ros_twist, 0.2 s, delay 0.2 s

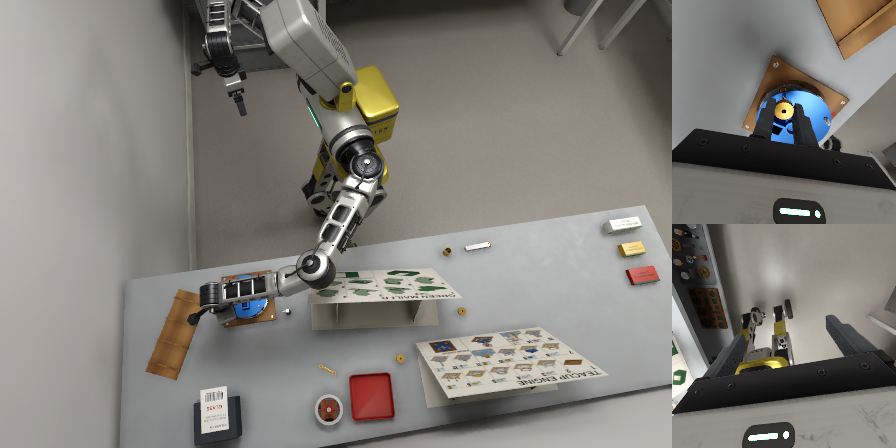R 290 -200 330, 0 0 -100, 0 -100 0, 110. L 550 352 89, 0 -1 -100, 0 -100 1, 24. Base. Camera 346 657 1329, -16 -33 -93, -92 40 2

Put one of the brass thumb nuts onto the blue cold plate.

right_twist: {linear: {x: 0.000, y: 0.000, z: 0.000}, angular: {x: 0.00, y: 0.00, z: 0.00}}
right_gripper: {position: 0.110}
left_twist: {linear: {x: 0.001, y: 0.000, z: -0.012}, angular: {x: 0.00, y: 0.00, z: 0.00}}
left_gripper: {position: 0.016}
cmd_vel: {linear: {x: 0.000, y: 0.000}, angular: {z: 0.00}}
